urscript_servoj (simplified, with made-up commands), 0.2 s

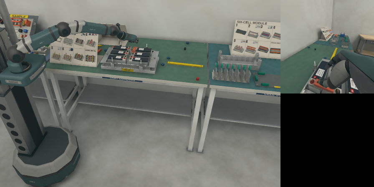R joints -37 67 43 17 52, 718 546 1031, 4 63 -78, 100 -3 3, 19, tips 15 23 124, 16 71 125, 6 43 74. Torso joints 683. Base. Camera 1113 -1218 1947, -15 76 -63, 98 18 -1
servoj([-0.6498, 1.1676, 0.7482, 0.2998, 0.9029])
rq_move(204)
set_thumb([0.015, 0.023, 0.124])
set_index([0.016, 0.071, 0.125])
set_middle([0.006, 0.043, 0.074])
set_torso([0.683])
set_base([0.000, 0.000, 0.0000])

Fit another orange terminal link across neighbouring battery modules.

servoj([-0.6486, 1.1794, 0.7289, 0.3085, 0.9030])
set_thumb([0.016, 0.023, 0.124])
set_index([0.015, 0.071, 0.125])
set_middle([0.006, 0.044, 0.074])
set_base([0.012, 0.000, 0.0048])
